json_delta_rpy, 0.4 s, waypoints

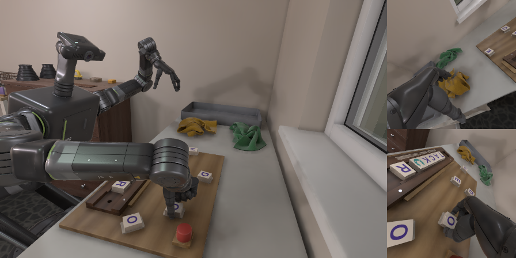R 647 -270 28, 0 0 -100, -1 100 0, 18, tips 15 23 124, 15 68 125, 6 43 73, -10 40 65, -22 39 58. L 427 317 243, 0 0 -100, -100 0 0, 96, tips 15 12 123, 21 -106 124, 4 -106 125, -13 -107 122, -28 -104 102. Base. Camera 757 -692 412, -16 93 -34, 98 19 6

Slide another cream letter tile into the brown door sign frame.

{"right": {"position": {"x": -3.8, "y": 0.1, "z": 30.8}, "rotation": {"roll": 0.0, "pitch": 0.1, "yaw": -9.8}, "grip": 0.01, "thumb": {"thumb_x": 2.6, "thumb_y": 29.8, "thumb_z": -10.1}, "index": {"index_x": 5.3, "index_y": -28.6, "index_z": -10.6}, "middle": {"middle_x": 0.0, "middle_y": 0.1, "middle_z": -4.1}, "ring": {"ring_x": 0.0, "ring_y": 0.0, "ring_z": -4.1}, "little": {"little_x": 0.9, "little_y": 0.8, "little_z": -4.0}}, "left": {"position": {"x": 0.0, "y": 0.1, "z": -0.1}}, "base": {"forward": -0.2, "left": 0.0, "turn_left": 0.0}}
